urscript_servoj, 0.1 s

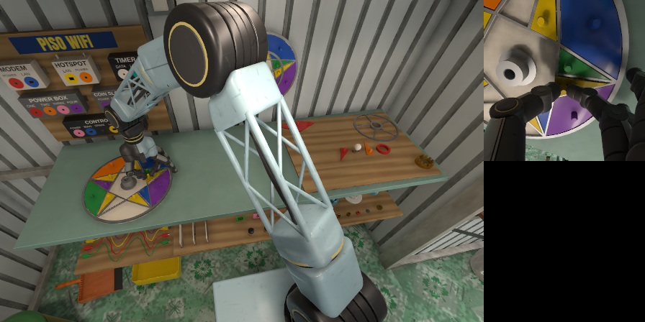R joints -26 38 15 95 -8 48 111, 618 443 40, -2 6 -100, 38 -92 -6, 6, tips 0 -17 175, 30 94 176, 0 12 177, -30 94 176. Torso joints 335. Base. Camera 17 189 724, 65 -13 -75, -19 -98 0
servoj([-0.4609, 0.6554, 0.2612, 1.6529, -0.1325, 0.8347, 1.9359])
rq_move(245)
set_thumb([0.000, -0.017, 0.175])
set_index([0.030, 0.094, 0.176])
set_middle([0.000, 0.012, 0.177])
set_ring([-0.030, 0.094, 0.176])
set_torso([0.335])
set_base([0.000, 0.000, 0.0000])

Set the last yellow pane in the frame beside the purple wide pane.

servoj([-0.4595, 0.6557, 0.2581, 1.6562, -0.1354, 0.8281, 1.9340])
rq_move(255)
set_thumb([0.000, -0.002, 0.169])
set_index([0.030, 0.095, 0.176])
set_middle([0.000, -0.010, 0.166])
